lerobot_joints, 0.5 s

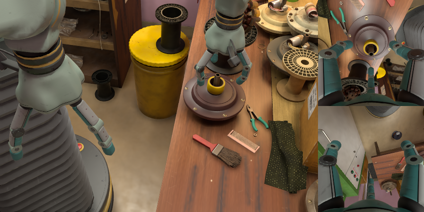R joints 112 0 -92 84 -103 110 138, 444 87 264, 0 0 -100, 0 100 0, 142, tips 0 -82 147, 71 41 147, -71 41 147. L joints 83 85 -81 107 -127 112 -104, 374 503 122, 0 0 -100, 0 -100 0, 95, tips 0 56 146, 48 -28 147, -48 -28 146. Torso joints 310. Camera 802 29 700, -54 37 -75, 56 83 1
{"right_j1.pos": 112.0, "right_j2.pos": 0.3, "right_j3.pos": -92.3, "right_j4.pos": 83.8, "right_j5.pos": -103.4, "right_j6.pos": 109.8, "right_j7.pos": 137.7, "right_grip.pos": 100, "right_thumb_x.pos": 0.0, "right_thumb_y.pos": -81.8, "right_thumb_z.pos": 146.7, "right_index_x.pos": 70.7, "right_index_y.pos": 40.8, "right_index_z.pos": 146.7, "right_middle_x.pos": -70.7, "right_middle_y.pos": 40.8, "right_middle_z.pos": 146.7, "left_j1.pos": 82.7, "left_j2.pos": 85.0, "left_j3.pos": -80.6, "left_j4.pos": 107.3, "left_j5.pos": -126.8, "left_j6.pos": 112.3, "left_j7.pos": -104.4, "left_grip.pos": 67, "left_thumb_x.pos": 0.0, "left_thumb_y.pos": 55.6, "left_thumb_z.pos": 146.2, "left_index_x.pos": 48.2, "left_index_y.pos": -27.6, "left_index_z.pos": 146.7, "left_middle_x.pos": -48.1, "left_middle_y.pos": -27.7, "left_middle_z.pos": 146.4, "t1.pos": 309.9}

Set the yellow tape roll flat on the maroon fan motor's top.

{"right_j1.pos": 112.0, "right_j2.pos": 0.2, "right_j3.pos": -92.3, "right_j4.pos": 83.8, "right_j5.pos": -103.4, "right_j6.pos": 109.8, "right_j7.pos": 137.7, "right_grip.pos": 100, "right_thumb_x.pos": 0.0, "right_thumb_y.pos": -81.8, "right_thumb_z.pos": 146.7, "right_index_x.pos": 70.7, "right_index_y.pos": 40.8, "right_index_z.pos": 146.8, "right_middle_x.pos": -70.7, "right_middle_y.pos": 40.8, "right_middle_z.pos": 146.8, "left_j1.pos": 90.7, "left_j2.pos": 83.6, "left_j3.pos": -77.2, "left_j4.pos": 106.0, "left_j5.pos": -132.6, "left_j6.pos": 129.1, "left_j7.pos": -113.5, "left_grip.pos": 78, "left_thumb_x.pos": 0.0, "left_thumb_y.pos": 62.8, "left_thumb_z.pos": 146.2, "left_index_x.pos": 54.3, "left_index_y.pos": -31.4, "left_index_z.pos": 146.8, "left_middle_x.pos": -54.2, "left_middle_y.pos": -31.3, "left_middle_z.pos": 146.5, "t1.pos": 309.9}
